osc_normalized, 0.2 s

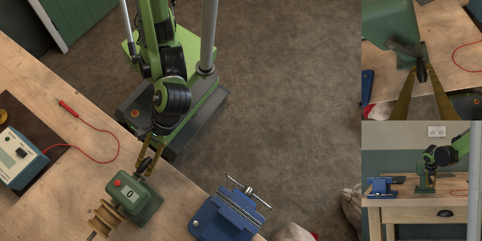R 515 364 916, 62 1 -79, 1 -100 -1, 20. Camera 595 602 1751, -30 -27 -92, -63 78 -3

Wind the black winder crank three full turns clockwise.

[-0.003, 0.254, -0.041, 0.000, 0.000, 0.000, 1.00]
